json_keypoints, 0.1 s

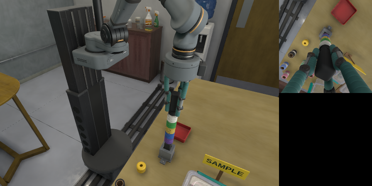R 572 -220 276, 0 0 -100, 20 98 0, 33. Camera 675 -681 654, -39 73 -57, 88 47 0
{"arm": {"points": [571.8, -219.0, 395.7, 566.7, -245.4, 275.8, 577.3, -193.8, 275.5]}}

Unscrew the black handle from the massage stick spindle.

{"arm": {"points": [572.7, -217.5, 395.6, 580.1, -241.7, 275.9, 567.4, -195.7, 275.4]}}
